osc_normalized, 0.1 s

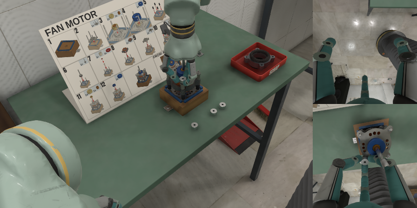R 562 -230 127, 0 0 -100, -94 -35 0, 16, tips 0 -17 147, 14 9 147, -13 7 147. L 539 290 231, 0 0 -100, 0 -100 0, 142, tips 0 82 147, 71 -41 147, -71 -41 147. Base. Camera 377 362 676, 29 -63 -72, -93 -35 -7

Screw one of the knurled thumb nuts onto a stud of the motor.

[0.000, 0.000, 0.000, -0.002, 0.001, -0.343, 0.99, 0.000, 0.021, -0.013, -0.032, -0.018, -0.013, 0.032, -0.021, -0.017, 0.000, 0.000, 0.000, 0.000, 0.000, 0.000, -1.00, 0.000, 0.000, 0.000, 0.000, 0.000, 0.000, 0.000, 0.000, 0.000, 0.000, 0.000, 0.000]
